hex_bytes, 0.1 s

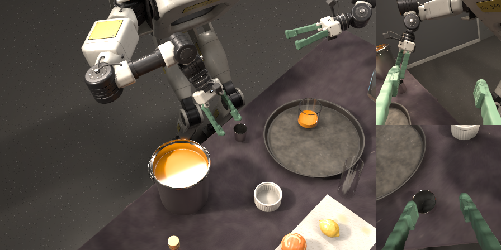R 41 1498 1198, 48 76 -45, -69 0 -73, 72. L 290 1380 1484, -96 19 -22, -12 43 89, 124. Camera 1585, -5 78 63, 100 7 0

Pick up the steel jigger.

7D27AB7F38008008006C1800800801800800800000
